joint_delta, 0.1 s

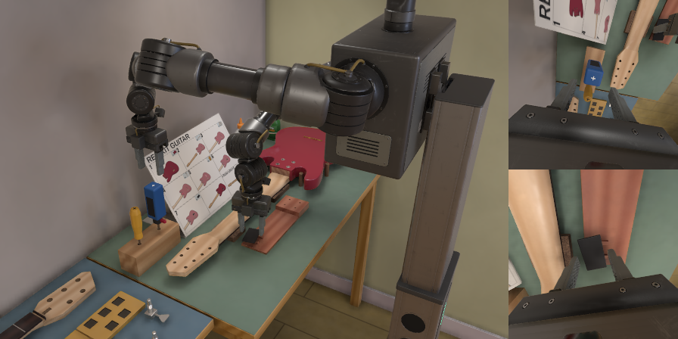R joints 64 -10 -113 70 -64 -18 69, 406 44 47, 0 0 -100, -98 -21 0, 53. L joints 98 15 -119 67 -68 17 52, 635 210 286, 0 0 -100, -100 2 0, 60. Torso joints 939. Base. Camera -228 1084 951, 45 -75 -49, -86 -51 -1

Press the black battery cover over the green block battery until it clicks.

R489496492479514501481500
